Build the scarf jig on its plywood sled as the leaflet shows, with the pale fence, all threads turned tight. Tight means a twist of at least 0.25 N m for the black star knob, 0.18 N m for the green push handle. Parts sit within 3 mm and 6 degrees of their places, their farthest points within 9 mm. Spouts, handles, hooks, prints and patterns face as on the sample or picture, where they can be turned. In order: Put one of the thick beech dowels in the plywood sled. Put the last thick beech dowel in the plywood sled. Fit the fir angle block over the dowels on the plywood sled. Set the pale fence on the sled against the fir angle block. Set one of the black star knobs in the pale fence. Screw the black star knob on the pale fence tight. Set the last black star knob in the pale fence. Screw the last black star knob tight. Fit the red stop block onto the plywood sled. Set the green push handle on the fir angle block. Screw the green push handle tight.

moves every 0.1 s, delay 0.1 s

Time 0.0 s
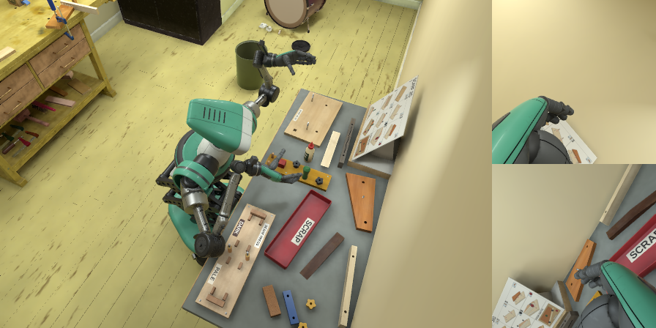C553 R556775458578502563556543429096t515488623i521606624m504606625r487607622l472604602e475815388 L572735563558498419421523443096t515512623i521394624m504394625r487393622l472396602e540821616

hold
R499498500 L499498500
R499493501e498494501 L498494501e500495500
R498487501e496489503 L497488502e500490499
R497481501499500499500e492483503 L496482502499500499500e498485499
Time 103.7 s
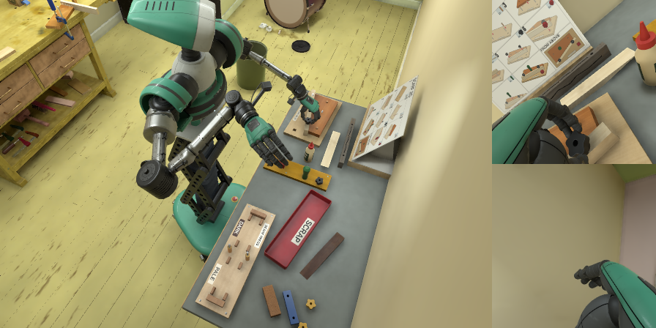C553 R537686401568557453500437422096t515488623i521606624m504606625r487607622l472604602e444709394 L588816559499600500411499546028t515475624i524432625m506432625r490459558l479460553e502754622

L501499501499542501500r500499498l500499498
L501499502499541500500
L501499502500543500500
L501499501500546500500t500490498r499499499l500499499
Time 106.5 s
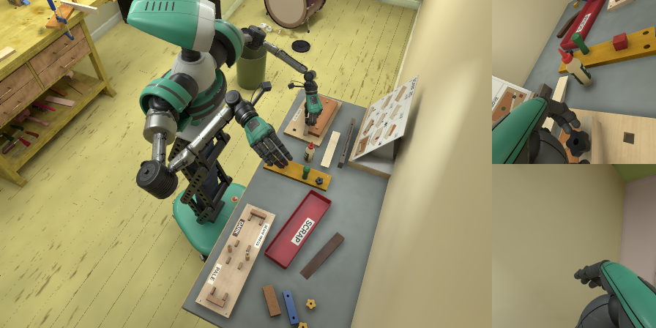C553 R537686401568557453500437422096t515488623i521606624m504606625r487607622l472604602e444709394 L588816559498600501466499594045t515483624i524423626m506424625r490460561l478460556e518742624

L498500498499460500500l500500502e478508507
L499500498499459500500r500500502l500500501e468534496
L500501501500457500500e465546487
L500501502501453500500r500499501
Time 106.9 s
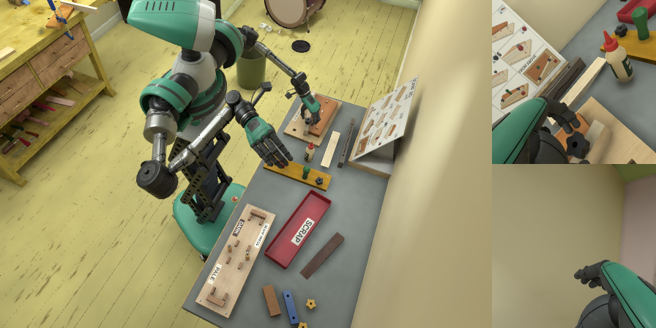C553 R537686401568557453500437422096t515488623i521606624m504606625r487607622l472604602e444709394 L587816558498600499425499566045t515483624i524423626m507424625r490461564l478461559e509744627

L500500502501450500500r500499501
L501499501501447499500
L501500500501447500500
L500501499501447501500
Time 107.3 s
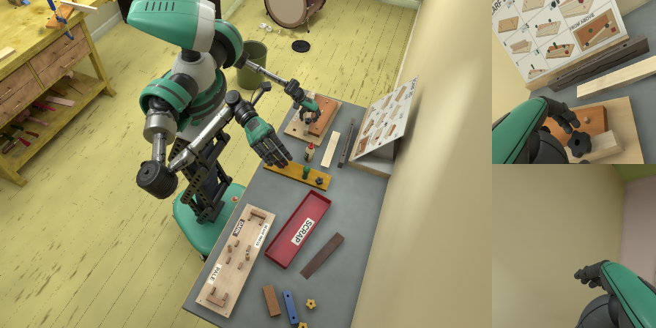C553 R537686401568557453500437422096t515488623i521606624m504606625r487607622l472604602e444709394 L588816559500600498400500492045t515483624i524423626m507424625r490460566l478461559e497764615

L499501499501447501500
L499501498501447501500
L499500498501448501500e520514443
L499500497501454501500
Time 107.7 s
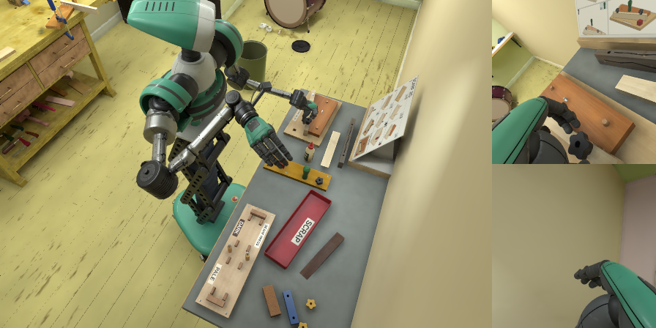C553 R537686401567557453500437422096t515488623i521606624m504606625r487607622l472604602e444709394 L588816559501600498433499426045t515483624i524423626m507424625r490460566l478461559e499777592

L499500497501462501500
L499500497501473502500
L499500498501483502500
L499500499501492501500
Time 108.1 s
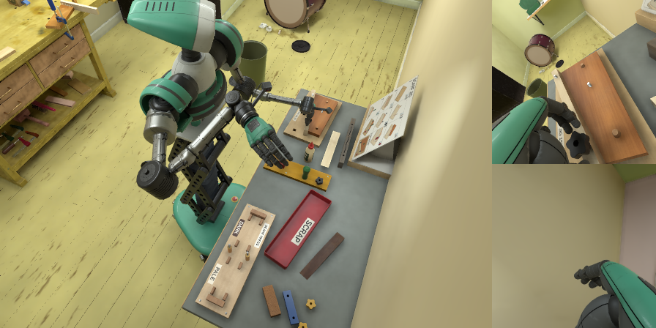C553 R537686401567557453500437422096t515488623i521606624m504606625r487607622l472604602e444709394 L588816558500600499476499403045t515483624i524423626m507424625r490460566l478461559e506778575

L499500500
L500500500500500500500
L500500500
Lt500498500i500503499m500502500
L500499500500501500500t500492500i500509499m500508500
